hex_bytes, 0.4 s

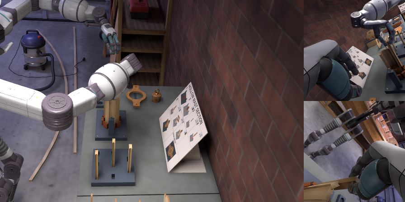R -156 1025 1481, -7 90 42, -100 -3 -8, 7, tips 21 43 153, 30 69 155, 5 71 154. L -148 970 1811, 27 87 -42, -47 50 73, 26, tips 21 -35 153, 30 -81 154, 5 -81 155. Base. Camera 1273, 5 59 81, 100 -8 0

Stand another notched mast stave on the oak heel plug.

8B07EF95B800800800FFF800800800800800800800800800800800800800800800C7B800800800800800800800800800800800800
